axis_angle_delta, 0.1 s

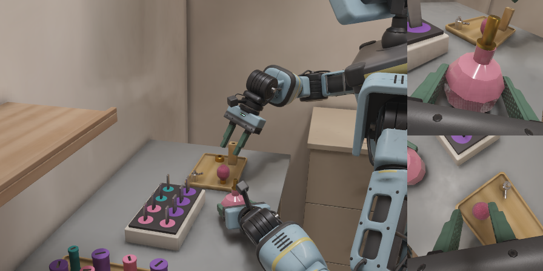R 504 -36 136, 33 32 -89, 93 -28 24, 38. L 430 118 36, 58 -76 -27, -79 -61 0, 75. Base. Camera 83 1128 660, 37 -85 -37, -92 -40 0

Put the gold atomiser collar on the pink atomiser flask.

right position: 2.6 -4.5 -0.1; rotation: -0.59 0.07 0.81 11.8
left position: 0.0 0.0 0.0; rotation: -0.19 0.96 0.19 0.1; gripper: 6.5
base: 0.0 0.0 0.0
